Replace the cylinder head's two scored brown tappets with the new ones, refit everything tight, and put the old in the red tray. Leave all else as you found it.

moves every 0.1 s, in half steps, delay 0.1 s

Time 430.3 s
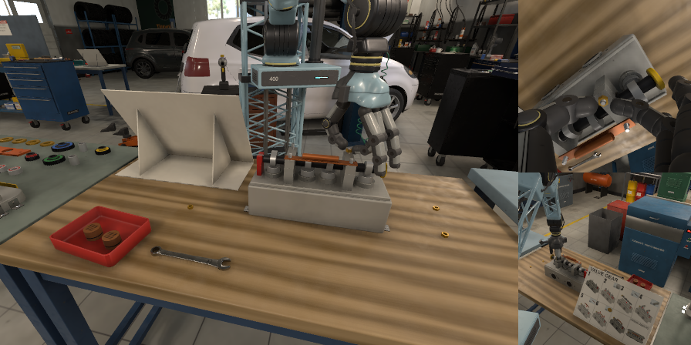C528 R552559387499600500561501421015t500478658i530595676m500517661r470595676e520408462

R500500500500406500500i500515489r500516489
R501498502500406500500i500511491r500513490
R501500502500404500500r500510493
R500502500500404500500i500504496e450518490
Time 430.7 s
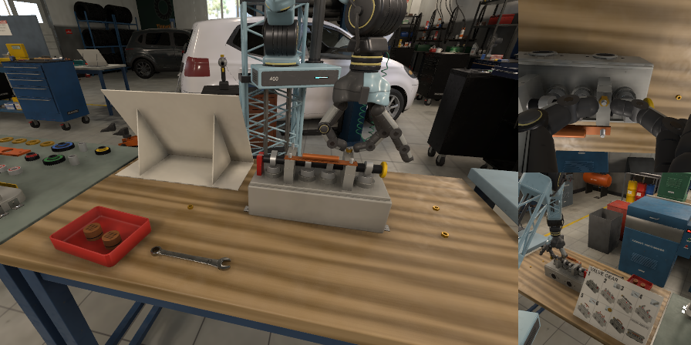C528 R553559388499600500599501486014t500480658i530620661m500517661r470619661e511410461

R498500501498406501500r500502498
R498498501498406501500i500502499
R500500503500406500500i500501500r500502498
R500500500500406500500r500504496
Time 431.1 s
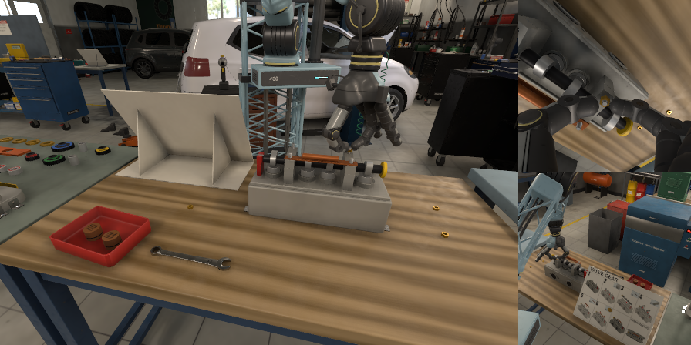C528 R553559388499600499586502552014t500480658i530625657m500517661r470622660e502414459

R499500498499406498500i500499501e447528490
R498500501500412500500
R498500501500442500500
Rr500505496
